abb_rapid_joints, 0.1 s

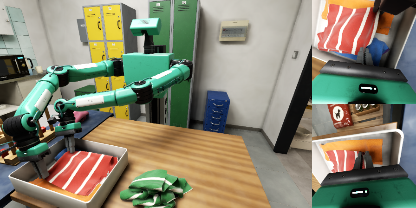R joints 91 26 -112 56 -63 59 21, 790 -200 48, 12 30 -95, 3 -95 -30, 10. L joints 81 -21 -97 48 59 -91 75, 657 -194 60, 38 29 -88, 11 -96 -27, 4. Torso joints 594. Base. Camera 1081 338 516, -89 -25 -38, -27 96 0
T_ROB_R: MoveAbsJ [91.1,26.0,-111.9,55.9,-62.9,59.2,21.4], vmax, fine, tool0;
T_ROB_R: g_MoveTo 10.4;
T_ROB_L: MoveAbsJ [81.4,-21.4,-96.6,48.3,58.7,-91.3,75.2], vmax, fine, tool0;
T_ROB_L: g_MoveTo 4.4;
Set_torso [594.2];
Set_base [0.0,0.0,0.0];

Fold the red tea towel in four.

T_ROB_R: MoveAbsJ [91.2,25.9,-111.9,56.1,-63.0,59.1,21.7], vmax, fine, tool0;
T_ROB_R: g_MoveTo 5.5;
T_ROB_L: MoveAbsJ [81.5,-21.3,-96.5,48.4,58.7,-91.4,75.2], vmax, fine, tool0;
T_ROB_L: g_MoveTo 4.1;
Set_base [0.2,0.0,0.0];
